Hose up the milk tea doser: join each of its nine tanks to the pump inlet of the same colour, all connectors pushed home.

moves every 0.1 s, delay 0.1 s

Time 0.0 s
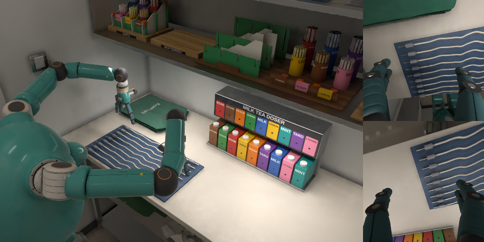C534 R498735514500600500439500579126t500425646i512574647m488574647e489690441 L430735610500600500561500421126t500575645i512426647m488426647e355669608

hold
B500499501
B501495503
B501490505
B501484508
B502479510
B503475513
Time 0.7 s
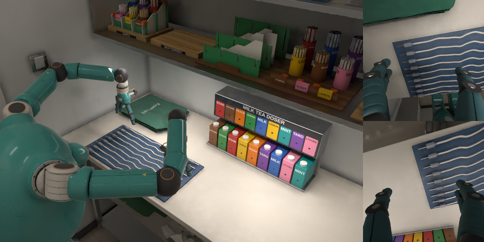C534 R500735514500600500437500578126t500425646i512574647m488574647e493690440 L431735609500600500562500422126t500575645i512426647m488426647e356669605

B503472515
B504469516
B504467517
B504466518
B504465519
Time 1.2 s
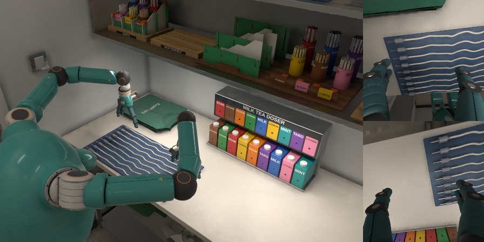C534 R510734510500600500433500574126t500425646i512574647m488574647e506690436 L435735600500600500567500426126t500575645i512426647m488426647e360669593

B504464519
B504464519
B504466518
B504468517
B504471515
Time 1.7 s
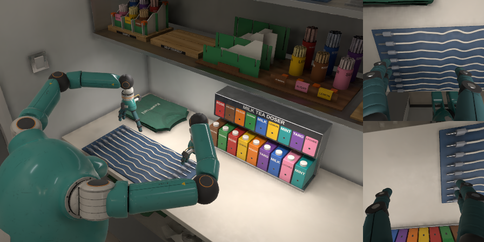C534 R521735506500600500428500569126t500425646i512574647m488574647e523690433 L440735591500600500572500431126t500575645i512426647m488426647e366669578

B503474514
B502478512
B502482509
B502487507
B501492504
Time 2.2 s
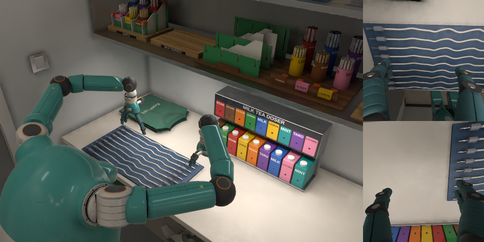C534 R530735504500600500424500565126t500425646i512574647m488574647e535690431 L444735585499600500575500434126t500575645i512426647m488426647e371669568

hold
hold
hold
hold
hold
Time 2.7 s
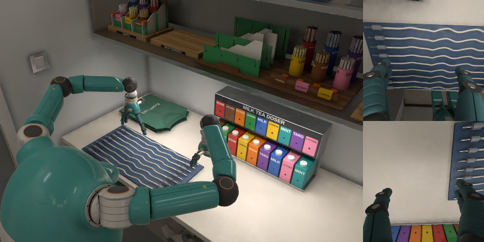C534 R531734504500600500424500565126t500425646i512574647m488574647e537690431 L444735584500600500576500435126t500575645i512426647m488426647e372669567

R500499500 L500499500
R500498500 L500498500
R500498500e504503501 L500498500e498502503
R500499500e507506501 L500499500e497505506
R500500500500500500500e509510503 L500500500e497508508
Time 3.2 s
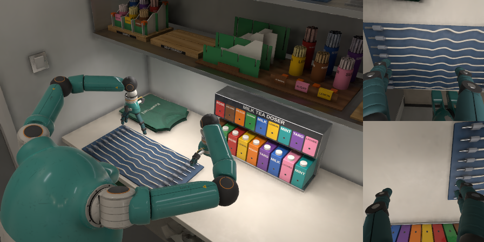C534 R531734504500600500424500565126t500425646i512574647m488574647e537690431 L445734584500600500576500435126t500575645i512426647m488426647e372669567

Re509509503 Le496508507
Re509512504 L500497499e497512508
Re510513505 Le497514508
Re509515506 L500498500e498516507
R500498500e508515506 Le499516506
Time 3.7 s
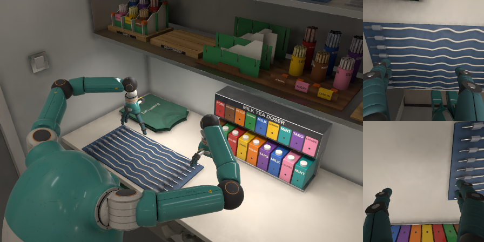C534 R531734504500600500424500565126t500425646i512574647m488574647e542697433 L444735584500600500576500435126t500575645i512426647m488426647e371675572

Re507515507 L500498500e500516505
R500500499e506517508 Le501519505
Re504515508 L500499500e501518504
R500500500e503512507 Le502516503
Re503508505 L500500500e502513502
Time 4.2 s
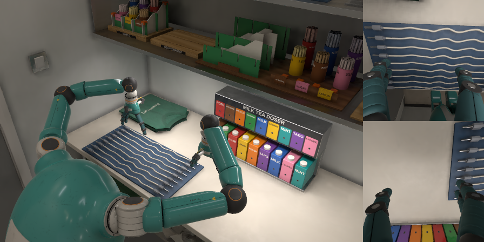C534 R531734504500600500424500565126t500425646i512574647m488574647e546706437 L444735584500600500576500435126t500575645i512426647m488426647e371685575

Re502505503 Le502512502
R500500500e501502502 L500500500e501510501
R500501500 Le502507501
L500503500
hold
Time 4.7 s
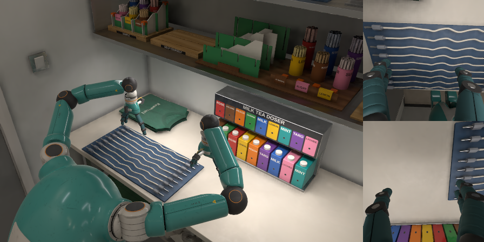C534 R531734504500600500424500565126t500425646i512574647m488574647e547709439 L444735584500600500576500435126t500575645i512426647m488426647e371691576

hold
hold
hold
hold
R498501505500503500500t500504500i500496500m500496500e499495503 L500500500t500496500i500504500m500504500
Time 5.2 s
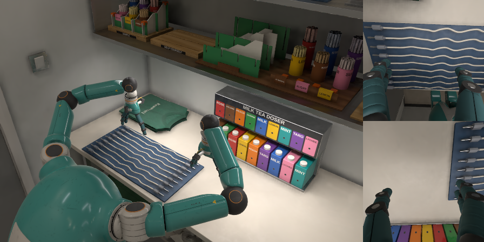C534 R531734504500600500424500565126t500425646i512574647m488574647e547709439 L444735584500600500576500435126t500575645i512426647m488426647e372691576

R497501509500507500500t500512500i500488500m500488500e498491506 Lt500488500i500512500m500512500
R496500513500511500500e497489509 L500499500t500488500i500512500m500512500
R495500517501515499500t500510499i500490499m500490499e496488512 L500499500t500490500i500511500m500511500
R494500519501517499500t500507499i500490499m500490499e495487514 L500498500t500493500i500511500m500511500
R494500520501517499500t500506500i500489500m500489500e494486515 L500497500t500494500i500511500m500511500
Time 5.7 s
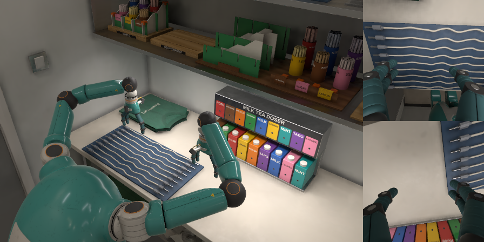C534 R529734510501600500438500579104t500439646i512560647m488560647e546704442 L444734584499600500576500435104t500561646i512440647m488440647e372691576

R494499521501518499500t500506500i500488500m500488500e494485514 L500497500t500495500i500511500m500511500
R493500522501518499500t500506500i500487500m500487500e493486516 L500498500t500494500i500511500m500511500
R493500521501518499500t500508500i500488500m500488500e492487516 L500498500t500493500i500511500m500511500e500500500
R494499521501518499500t500508500i500488500m500488500e491486514 Lt500492500i500511500m500511500
R494501521501518500500t500509500i500488500m500488500e490487516 L500499500t500491500i500512500m500512500
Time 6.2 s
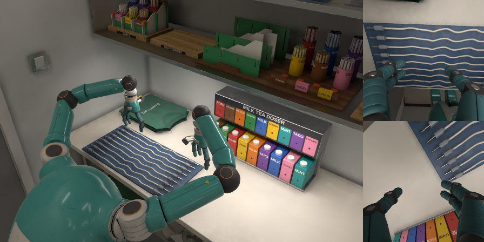C534 R525734522503600501468500595076t500449645i512542646m488542646e541696451 L444733584500600500576500435077t500552646i512457647m488457647e372691576

R493499522502518499500t500509500i500488500m500488500 L500497500t500491500i500512500m500512500
R493499521501518499500t500509500i500488500m500488500 L500497500t500491500i500512500m500512500
R494499521501518499500t500510500i500488500m500488500 L500497500t500491500i500513500m500513500
R494500521501518499500t500512500i500489500m500489500 L500498500t500489500i500513500m500513500
R494500521501518499500t500512500i500495500m500495500 L500498500t500488500i500506500m500506500
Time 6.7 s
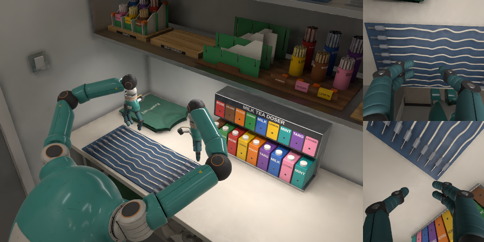C534 R522734534505600501503499600045t500463646i512524647m488524647e535692461 L444731584499600500576500435046t500538646i512475647m488475647e372691576

R494500521501518499500t500512500i500495500m500495500 L500498500t500487499i500505499m500505499
R493499521501518499500t500512500 L500498500t500487499
R493500521501518499500t500505499i500495499m500495499 L500498500t500494498i500506498m500506498
R494500521501518499500t500519492i500484494m500484494 L500498500t500482493i500517494m500517494
R494500521501517499500t500505499i500496499m500496499e481495520 L500498500t500497500i500501500m500501500
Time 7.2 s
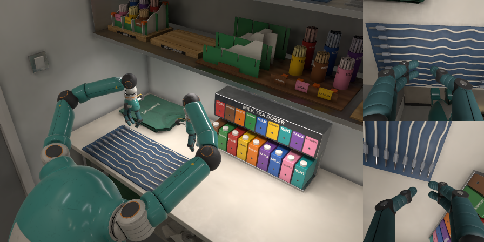C534 R518734546507600500537498593021t500479645i512516646m488516646e527691473 L445730584500600500576500435021t500522645i512484646m488484646e373691576

R494499521501517499500t500516494i500489496m500489496 L500497500t500483494i500510496m500510496
R495499518501515499500t500494504i500509503m500509503 Lt500505503i500491503m500491503
R496500513501511499500 L500499500
R497500508501507499500 L500499500t500509504
R498500505501504500500
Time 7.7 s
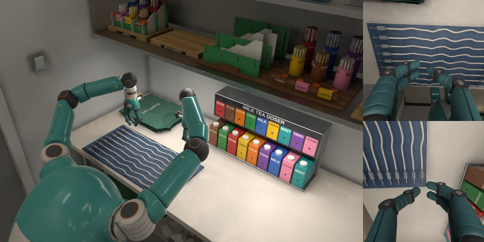C534 R515733555509600499561496579015t500484645i512515646m488515646e517690482 L444729584499600500576500435015t500517644i512484646m488484646e373690575

R499500503500502500500
R500501502500501500500
hold
R500500500
hold
hold
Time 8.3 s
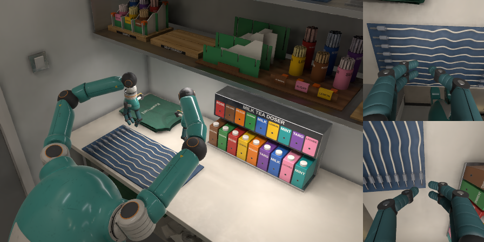C534 R515733556509600499563495577019t500482646i512518646m488518646e515690484 L445729584499600500576500435019t500519645i512482646m488482646e373690575

L500500500
L501500497499500499500
L504500493497500498500e498497499
L506501488495499496500e497497499
L508501482492498494500e495498499
L510501477490498493500e495502500
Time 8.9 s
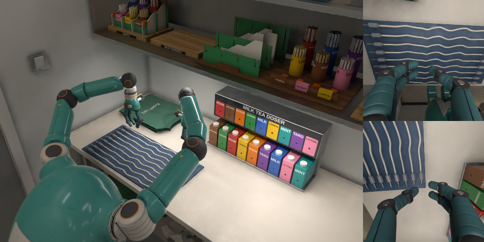C534 R515733556509600499563495577019t500482646i512518646m488518646e515690483 L447729580504600494576493436019t500519645i512482646m488482646e372689575

L513498472487497492500e495502500
L514496467484496491500e493499499
L514493462482494491500e492499499
L514490458480493491500e492500499
L515485456476491491500e491501499
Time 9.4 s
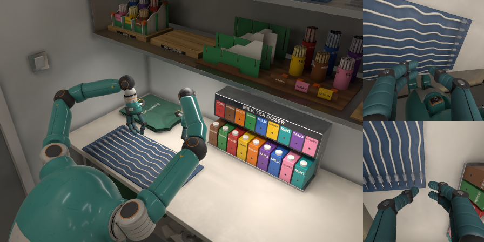C534 R515733556509600499563495577019t500482646i512518646m488518646e515690483 L454727561521592468578464449019t500519645i512482646m488482646e369689575

L514479454473489492500e490499498
L513474455471488494500e490499498
L513468456468487495500e491502499
L513463460465485497500e489500498
L512460466464484500500e488501498
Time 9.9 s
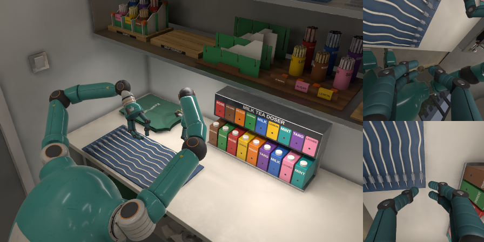C534 R515733556509600499563495577019t500482646i512518646m488518646e515690484 L463712536543561433579439495019t500519645i512482646m488482646e364689574

L511458473462483503500e489502498
L512459481460482506500e488500497
L512461490460481509500e487501497
L512465498460481512500e488501497
L512472506459482514500e488502497
